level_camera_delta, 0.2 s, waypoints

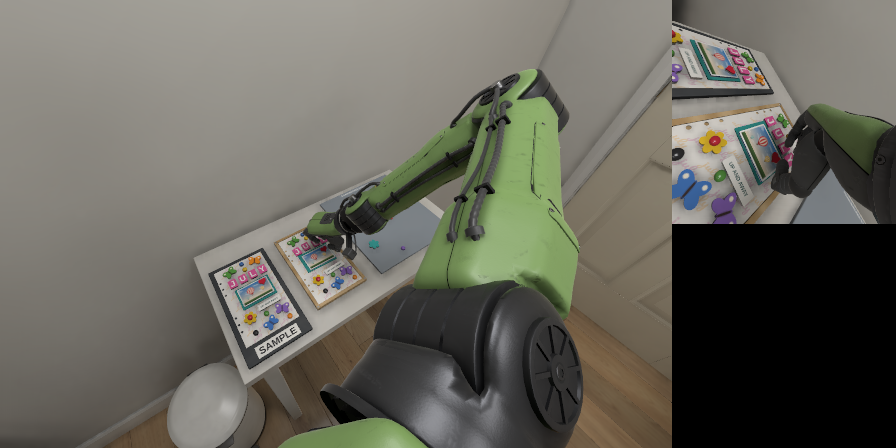R -30 598 460, 4 98 17, -90 -4 44, 11, tips 17 28 106, 18 66 108, 6 43 74, -10 40 66. Base. Head -51 48. Camera 629, 0 75 67, 100 0 0

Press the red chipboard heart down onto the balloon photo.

R503502497494515504499t500500500i500500500m500500500r500501500 B500500500 E501500
